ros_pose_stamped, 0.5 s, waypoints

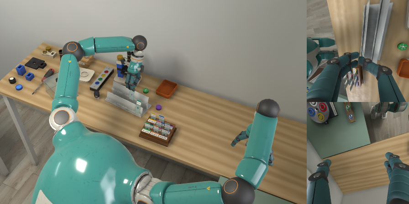R 435 -422 1081, 0 0 -100, 0 100 0, 126, tips 0 -75 146, 12 74 147, -12 74 147. L 499 238 958, -30 -5 -95, 95 11 -31, 0, tips 0 8 144, 12 -5 146, -12 -4 146. Base. Camera -382 -601 2140, 53 43 -73, 63 -78 1
right_pose: {position: {x: 0.4345, y: -0.4219, z: 1.0806}, orientation: {x: 0.001, y: 1.000, z: 0.000, w: 0.000}}
right_gripper: {position: 0.1261}
right_thumb: {thumb_x: 0.0000, thumb_y: -0.0749, thumb_z: 0.1456}
right_index: {index_x: 0.0115, index_y: 0.0736, index_z: 0.1467}
right_middle: {middle_x: -0.0115, middle_y: 0.0736, middle_z: 0.1467}
left_pose: {position: {x: 0.4987, y: 0.2382, z: 0.9578}, orientation: {x: -0.655, y: -0.739, z: 0.119, w: 0.100}}
left_gripper: {position: 0.0000}
left_thumb: {thumb_x: 0.0000, thumb_y: 0.0079, thumb_z: 0.1441}
left_index: {index_x: 0.0115, index_y: -0.0046, index_z: 0.1457}
left_middle: {middle_x: -0.0115, middle_y: -0.0043, middle_z: 0.1461}
base: {forward: 0.0000, left: 0.0000, turn_left: 0.000}

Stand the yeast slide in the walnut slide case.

right_pose: {position: {x: 0.4347, y: -0.4221, z: 1.0804}, orientation: {x: 0.001, y: 1.000, z: 0.000, w: 0.000}}
left_pose: {position: {x: 0.5033, y: 0.1273, z: 0.9875}, orientation: {x: -0.635, y: -0.765, z: 0.047, w: 0.099}}
left_thumb: {thumb_x: 0.0000, thumb_y: -0.0097, thumb_z: 0.1341}
left_index: {index_x: 0.0115, index_y: 0.0096, index_z: 0.1386}
left_middle: {middle_x: -0.0115, middle_y: 0.0107, middle_z: 0.1388}
base: {forward: 0.0000, left: 0.0001, turn_left: 0.000}
